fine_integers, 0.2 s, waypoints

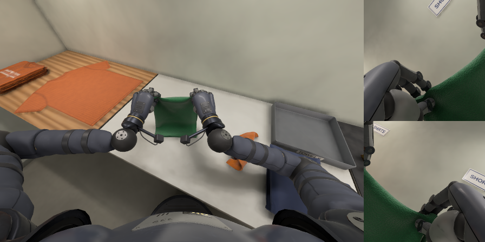R 521 -49 217, 83 15 -54, 51 21 84, 1, tips 18 45 122, 19 63 128, 5 58 127, -13 49 122, -28 51 110. L 525 113 215, 83 -15 -54, -51 20 -84, 1, tips 20 -44 122, 27 -61 127, 3 -58 125, -13 -52 122, -27 -53 109. Base. Head 0 52. Camera 126 0 567, 62 0 -78, 0 -100 0
52109,-4916,21742,13684,18489,9175,55,1794,4512,12200,1914,6289,12753,462,5845,12725,-1251,4926,12179,-2788,5101,10952,52518,11309,21542,-13732,18424,-9175,90,1989,-4382,12182,2673,-6134,12667,306,-5810,12539,-1254,-5196,12200,-2726,-5329,10948,0,0,0,0,9007

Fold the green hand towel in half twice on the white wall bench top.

53616,-4918,20417,13748,18534,9087,0,1954,7328,10622,1970,3494,11597,496,4421,11976,-1204,4894,12137,-2782,5097,10953,54020,11411,20309,-13832,18529,-9119,0,1986,-7059,10717,2006,-3817,11699,414,-4772,12013,-1239,-5190,12164,-2718,-5326,10949,1,0,-4,-8,9006
